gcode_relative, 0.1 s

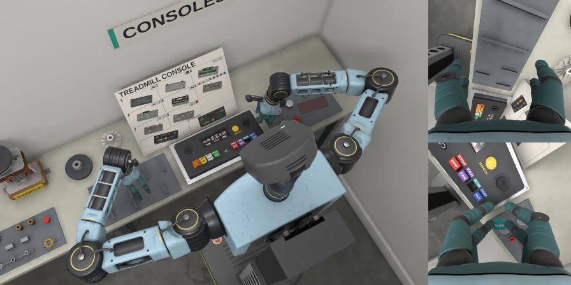R 385 -192 129, 7 12 -99, 86 -50 1, 16, tips 19 -16 131, 19 16 131, -19 17 131, -19 -17 132. L 367 343 130, 0 0 -100, 96 28 0, 112, tips 19 66 131, 19 -66 131, -19 -66 131, -19 66 131. Base. Camera -118 263 1435, 34 -17 -92, -45 -89 0

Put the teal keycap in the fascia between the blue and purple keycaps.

T1 G91 G1 X-2.8 Y10.5 Z1.5 A1.5 B-1.4 C-7.9 S16.4
T1 M100 (middle) 0.0 -0.9 -0.1
